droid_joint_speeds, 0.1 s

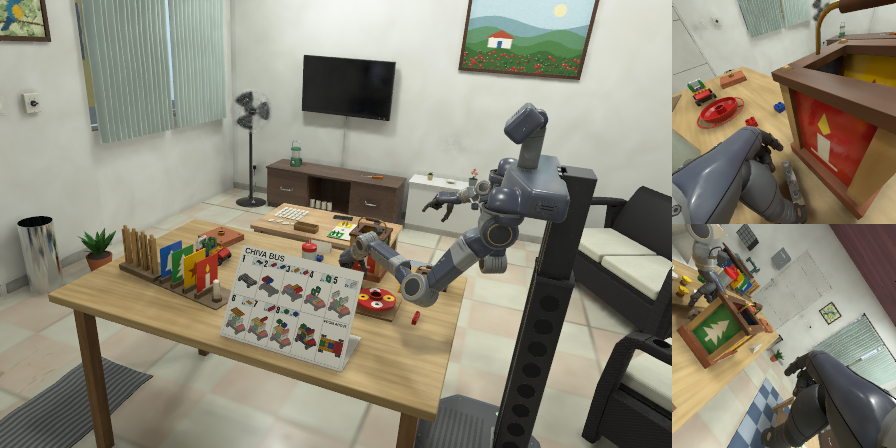R joints 92 8 -26 133 60 -97 -53, 346 -375 241, 45 -14 -88, 87 27 40, 55, tips 15 -1 124, 15 94 126, 6 44 74, -10 40 66, -22 39 59. L joints 10 42 -52 66 41 -52 22, 580 -53 65, -13 -38 -92, -95 33 0, 57, tips 15 2 124, 15 -96 126, 6 -44 74, -10 -40 66, -21 -39 59. Torso joints 600. Base. Camera 89 1528 906, 32 -87 -37, -93 -37 6

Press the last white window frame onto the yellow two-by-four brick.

[0.00, 0.00, 0.00, 0.00, 0.00, 0.00, 0.00, 0.42, 0.000, 0.000, 0.000, 0.000, 0.000, 0.000, 0.000, 0.000, 0.000, 0.000, 0.000, 0.000, 0.000, 0.000, 0.000, -0.05, -0.07, 0.01, -0.20, 0.03, 0.20, -0.13, 0.46, 0.000, 0.000, 0.000, 0.000, 0.000, 0.000, 0.000, 0.000, 0.000, 0.000, 0.000, 0.000, 0.000, 0.000, 0.000, 0.000, 0.000, 0.000, 0.00]
